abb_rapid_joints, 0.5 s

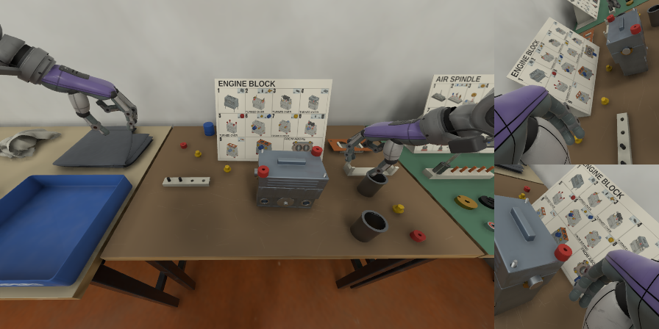R joints 145 83 -112 119 90 -53 7, 475 -287 975, 2 2 -100, 87 50 3, 44, tips 15 17 124, 23 76 125, 7 76 126, -10 40 66. L joints 128 67 -83 83 117 -77 -44, 537 322 1042, 0 0 -100, -50 86 0, 38, tips 15 -21 124, 23 -73 126, 7 -74 125, -10 -40 66. Torso joints 382. Base. Head 0 45. Camera 182 0 1264, 71 0 -71, 0 -100 0
T_ROB_R: MoveAbsJ [144.7,83.1,-112.0,119.1,89.9,-52.6,6.8], vmax, fine, tool0;
T_ROB_R: g_MoveTo 43.9;
T_ROB_R: Set_thumb [15.2,17.3,124.5];
T_ROB_R: Set_index [23.5,76.0,125.4];
T_ROB_R: Set_middle [6.6,76.4,125.6];
T_ROB_R: Set_ring [-9.9,40.2,65.7];
T_ROB_L: MoveAbsJ [127.5,67.1,-83.4,82.5,116.9,-76.9,-43.7], vmax, fine, tool0;
T_ROB_L: g_MoveTo 37.8;
T_ROB_L: Set_thumb [15.2,-20.6,124.2];
T_ROB_L: Set_index [23.3,-73.2,125.5];
T_ROB_L: Set_middle [6.7,-73.6,125.2];
T_ROB_L: Set_ring [-10.0,-40.4,65.8];
Set_torso [382.2];
Set_base [0.0,0.0,0.0];
Set_head [0.0,45.0];

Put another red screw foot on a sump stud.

T_ROB_R: MoveAbsJ [140.0,87.8,-111.3,109.2,113.0,-57.1,-38.7], vmax, fine, tool0;
T_ROB_R: g_MoveTo 43.6;
T_ROB_R: Set_thumb [15.4,17.1,124.4];
T_ROB_R: Set_index [23.3,76.0,125.4];
T_ROB_R: Set_middle [5.8,76.7,125.6];
T_ROB_R: Set_ring [-9.9,40.3,65.4];
T_ROB_L: Set_index [23.3,-73.1,125.6];
T_ROB_L: Set_middle [6.7,-73.7,125.2];
T_ROB_L: Set_ring [-10.0,-40.5,65.3];
Set_head [0.0,44.9];
